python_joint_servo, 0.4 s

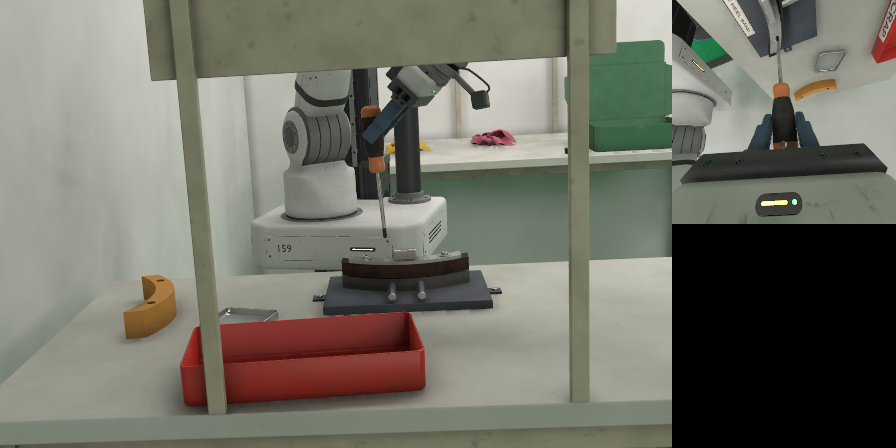R joints -47 20 101 -30 92 147, 417 216 1107, 3 -69 -72, 100 -2 6, 33. Torso joints 498. Camera 1737 568 1255, -93 -30 -21, -29 95 -6
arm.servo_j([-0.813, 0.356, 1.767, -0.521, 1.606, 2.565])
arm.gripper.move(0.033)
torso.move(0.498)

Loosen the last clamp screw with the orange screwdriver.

arm.servo_j([-0.694, 0.480, 1.634, -0.362, 1.813, 2.752])
arm.gripper.move(0.000)
